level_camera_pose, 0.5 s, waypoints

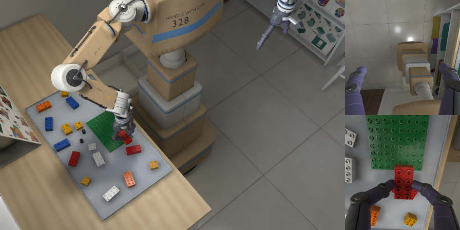R -125 1381 777, 0 100 0, 77 0 64, 24, tips 0 -19 145, 0 22 146. L 428 961 974, 0 100 0, -78 0 -62, 126, tips 0 75 146, 0 -74 147. Base. Camera 1458, 5 84 54, 100 -6 0
R469845444500600500577500564024t500500500i500500500 L607740493500600500422500438126t500500500i500500500 B500500500

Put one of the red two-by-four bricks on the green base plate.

R458849463500600500577500564010t500530484i500457475 L607740494500600500422500438126
